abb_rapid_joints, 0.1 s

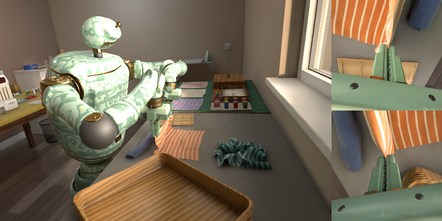R joints 92 34 -73 124 134 -124 38, 407 -103 100, -8 6 -100, 100 6 -7, 2. L joints 98 40 -81 130 131 -114 41, 388 122 100, -7 -7 -100, -99 -7 7, 2. Torso joints 200. Base. Camera 718 -804 454, -33 89 -33, 94 32 -8
T_ROB_R: MoveAbsJ [91.6,34.5,-73.4,123.9,133.7,-124.3,38.1], vmax, fine, tool0;
T_ROB_R: g_MoveTo 2.3;
T_ROB_L: MoveAbsJ [98.4,40.4,-80.7,129.7,130.8,-113.9,41.0], vmax, fine, tool0;
T_ROB_L: g_MoveTo 2.2;
Set_torso [200.3];
Set_base [0.0,0.0,0.0];

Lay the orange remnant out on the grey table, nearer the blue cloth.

T_ROB_R: MoveAbsJ [90.1,33.6,-74.0,119.5,135.7,-124.2,35.2], vmax, fine, tool0;
T_ROB_R: g_MoveTo 2.4;
T_ROB_L: MoveAbsJ [96.4,40.2,-81.2,125.8,132.9,-113.8,37.4], vmax, fine, tool0;
T_ROB_L: g_MoveTo 2.8;
Set_base [0.0,0.1,0.0];
